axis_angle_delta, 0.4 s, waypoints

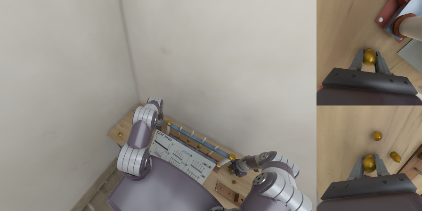R 456 -327 25, 0 1 -100, -86 -51 0, 35. L 441 314 26, 1 0 -100, -90 -43 -1, 35. Base. Camera 10 42 974, 55 36 -76, 55 -84 0

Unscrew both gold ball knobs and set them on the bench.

right position: -0.3 0.0 -0.8; rotation: -0.89 -0.46 0.00 0.5; gripper: 5.8
left position: 0.2 0.0 -0.8; rotation: 0.33 -0.94 0.01 0.1; gripper: 5.8
base: 0.0 0.0 0.0
